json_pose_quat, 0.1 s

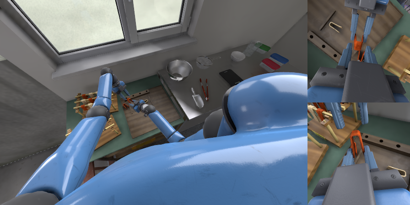R 560 -24 132, 76 44 -47, 53 -85 6, 29. L 594 2 195, -38 -29 -88, -52 85 -5, 34. Base. Camera 92 -26 877, 47 -19 -86, -38 -92 0
{"right": {"position": [0.560, -0.024, 0.132], "rotation": [0.116, -0.821, -0.250, -0.499], "gripper": 0.029}, "left": {"position": [0.594, 0.002, 0.195], "rotation": [0.229, 0.258, -0.934, 0.090], "gripper": 0.034}, "base": [0.000, 0.000, 0.000]}

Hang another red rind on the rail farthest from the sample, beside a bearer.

{"right": {"position": [0.559, -0.024, 0.132], "rotation": [0.117, -0.822, -0.249, -0.499], "gripper": 0.027}, "left": {"position": [0.589, -0.002, 0.181], "rotation": [0.234, 0.258, -0.933, 0.089]}}
